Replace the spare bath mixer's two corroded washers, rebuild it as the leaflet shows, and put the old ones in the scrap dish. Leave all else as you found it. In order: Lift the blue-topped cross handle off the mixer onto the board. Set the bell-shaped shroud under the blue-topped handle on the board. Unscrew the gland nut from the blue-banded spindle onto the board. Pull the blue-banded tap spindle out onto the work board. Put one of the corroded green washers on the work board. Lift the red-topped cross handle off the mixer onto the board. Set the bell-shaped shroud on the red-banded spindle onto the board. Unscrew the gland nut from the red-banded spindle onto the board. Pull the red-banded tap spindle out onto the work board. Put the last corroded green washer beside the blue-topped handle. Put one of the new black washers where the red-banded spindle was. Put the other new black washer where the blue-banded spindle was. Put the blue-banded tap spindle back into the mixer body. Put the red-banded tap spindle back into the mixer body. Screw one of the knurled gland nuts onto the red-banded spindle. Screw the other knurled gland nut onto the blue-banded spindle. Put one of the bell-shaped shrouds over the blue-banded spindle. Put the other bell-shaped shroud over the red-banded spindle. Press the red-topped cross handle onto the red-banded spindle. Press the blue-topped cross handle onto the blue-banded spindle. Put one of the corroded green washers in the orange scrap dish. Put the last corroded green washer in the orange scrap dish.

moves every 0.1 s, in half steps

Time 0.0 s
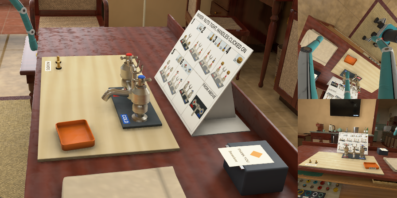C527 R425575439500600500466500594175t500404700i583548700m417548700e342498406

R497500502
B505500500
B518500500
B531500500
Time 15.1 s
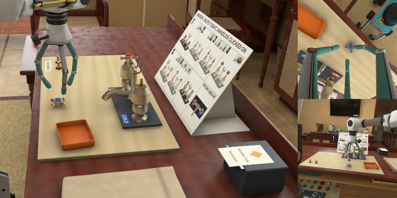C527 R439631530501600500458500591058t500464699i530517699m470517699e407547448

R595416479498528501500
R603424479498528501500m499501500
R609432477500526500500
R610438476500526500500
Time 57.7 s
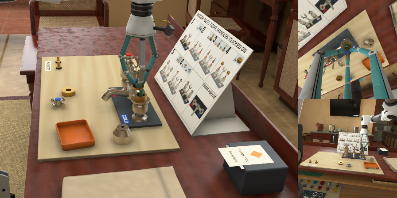C527 R496620517500600500423500436014t500488699i512507699m489507699e422539466

R389520505500510500500t500507498i492494497m507495497
R377538506501510502500
R376550509501510502500
R381560508501510502500i492493497
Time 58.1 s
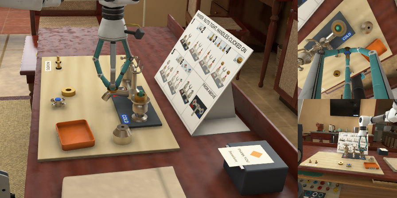C527 R476625517501600500419501441013t500488699i512507699m490507699e414541454

R385566508501510502500
R399574505501510502500
R416576506501510502500
R440570505500510503500
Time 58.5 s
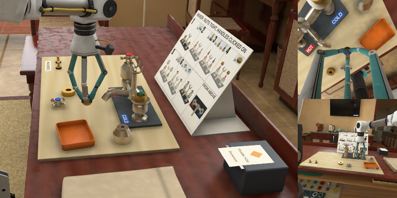C527 R458638518501600500416501446013t500487699i512507699m490507699e407545447

R463560504500510503500
R482544503
R493530500500502500500t500506498i494495498m505496498
R498514501t500502499i498498499m502499499
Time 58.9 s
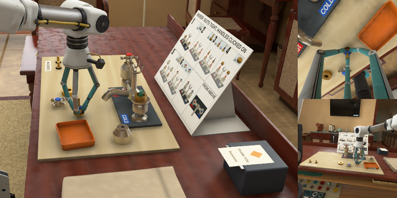C527 R453647518499600500413500450013t500487699i512507699m490507699e406549448

R498506501t500499500i501500500m499500500
Rt500499500i501501500m499501500
Rt500498500i502501500m498501500
Rt500498500i502501500m498501500
Rt500496500i504502500m496502500
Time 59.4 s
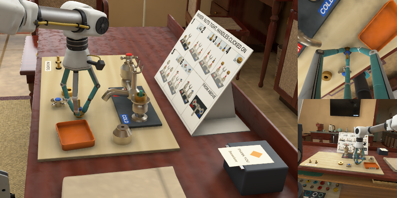C527 R453647519500600500414500450019t500484699i514508699m487509699e406549448

Ri504502500
Ri504502500m498501500
Rt500499500i501501500m499500500
Rt500498500m498500500
Ri500500501m498500501
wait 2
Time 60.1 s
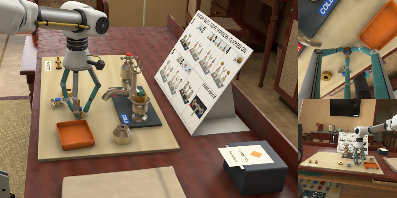C527 R453647518500600500414500450028t500480699i518510700m483510700e406549448

R498482501
R498462501
R498436501
R501420502t500501501i497498500m503498500
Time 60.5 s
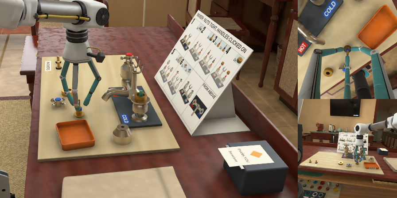C527 R453640518500600500414500450028t500480699i518510700m483510700e406547446

R517414500t500501500i497498499m503498499
R543420499t500505498i491495497m508495497
R572432498t500501500i499500500m501500500
R596442498t500504499i496498499m504498499
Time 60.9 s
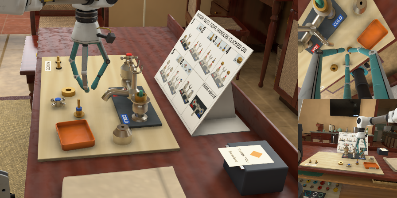C527 R460627518500600500414500450016t500483698i511506698m489507698e408542447

R608454497t500498502i503502502m497502502
R615462497t500501500i499499500m501499500
R616472494t500499501i503502501m497501501
R614478495
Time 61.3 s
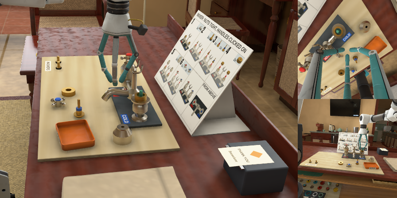C527 R483619517499600500414499450019t500483699i513508699m487507699e416541457

R603490496
R585500496i501500500m499501500
R558510498
R533514499
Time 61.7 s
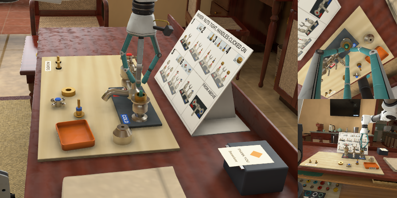C527 R498619517499600500414499450021t500483700i515508699m485508699e423539469

R512514499
R503508500
hold
hold
hold
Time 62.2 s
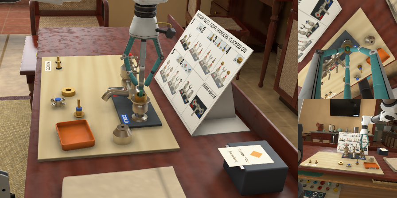C527 R500621517500600500414500450021t500483700i515508699m485508699e423540470

R497516500
R498530501
R497538502
R497530502
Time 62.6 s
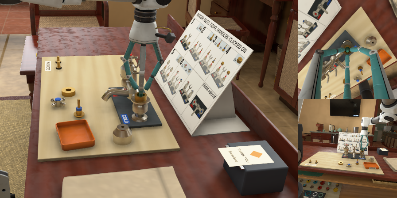C527 R500625517500600500414500450021t500483700i515508699m485508699e423541471

R497518502
hold
hold
Rt500503500i498499500m502499500
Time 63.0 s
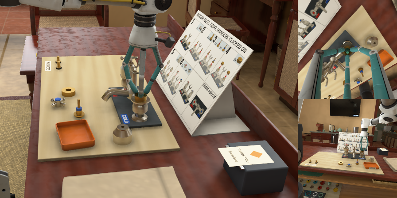C527 R500627517500600500414500450021t500483700i515508699m485509699e423542472

Rt500505500i496498500m504498500
Rt500505500
Rt500500499i496498500m504498500
Rt500499499i496498500m504498500
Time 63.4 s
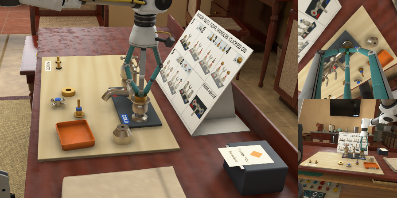C527 R500627517500600500414500450013t500485699i510506699m490506699e423542472

Ri496498500m504498500
Ri496498500m504498500
Ri499500500m500499500
Rt500504499i495497498m505497498
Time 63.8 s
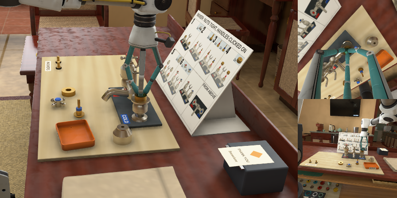C527 R500627517500600500414500450009t500484699i508505700m492504699e423542472

Rt500505499i494497497m506496497
Rt500505499i494496498
hold
Ri495497498
hold
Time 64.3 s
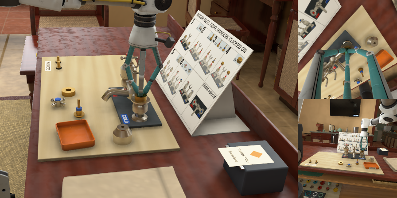C527 R500627517500600500414500450006t500486699i506504699m494504699e423542472

hold
hold
hold
R497498502
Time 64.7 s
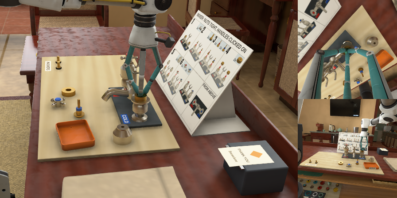C527 R500627517500600500414500450006t500486699i506504699m494504699e423542472

hold
hold
hold
R497490500
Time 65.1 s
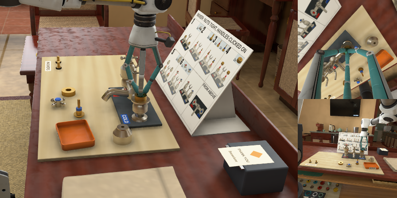C527 R500627517500600500414500450006t500486699i506504699m494504699e423542472

R497482500
R498474501
R494474502500504500500
R479472498500518500500
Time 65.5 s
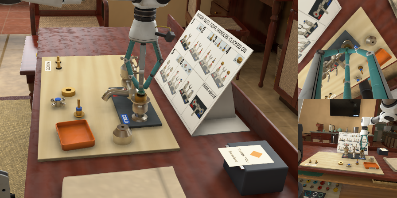C527 R499623517500600500413500451006t500486699i506504699m494504699e423541471

R459476490500532500500
R430496481500542500500
R408522477500544500500
R401552474500546500500
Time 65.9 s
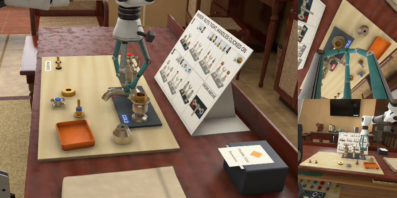C527 R487623513501600500403501474006t500486699i506504699m494504699e418541460

R408572477500546500500
R427584483501546502500
R446586489501546502500
R468576493501546502500
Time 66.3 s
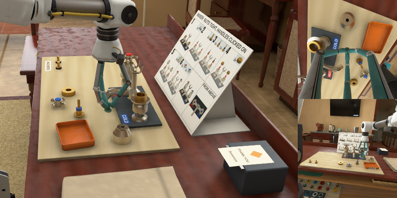C527 R475638510500600500400500503006t500486699i506504699m494504699e410546452

R482562498500542500500
R493542500500530500500
R496528501i497498499m503498499
R497514500t500501500i499499500m501499500
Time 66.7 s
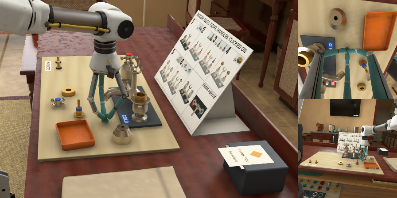C527 R474645510500600500402500520006t500486699i506504699m494504699e409550452

Rt500499500i501500500m499500500
Rt500498500i501501500m499501500
Rt500498500i502501500m498501500
Rt500497500i502501500m498501500
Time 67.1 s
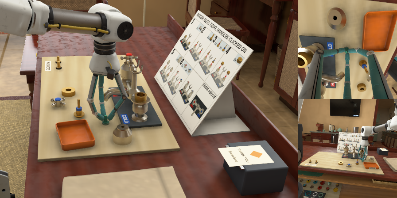C527 R474646510500600500402500520010t500484699i508505699m492505699e409550452

Ri506503500m494503500
Rt500499500i506503500
Rt500501500m495503500
hold
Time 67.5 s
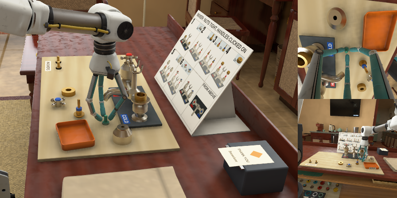C527 R474646510500600500402500519020t500483699i514508699m486508699e409550452

Ri501501500
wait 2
R498484501
R498464501t500496500i503502500m497502500
R499428506t500490500i508505500m492505500
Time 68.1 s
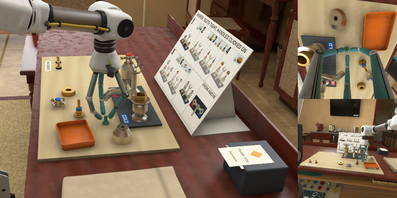C527 R474643510500600500402500519022t500483699i515509699m485509699e409549452

R500400510t500486500i513507500m488507500
R503380522500502500500t500484500i515508500m485509500
R506378533t500484500i515508500m485509500
R511382551i510506500
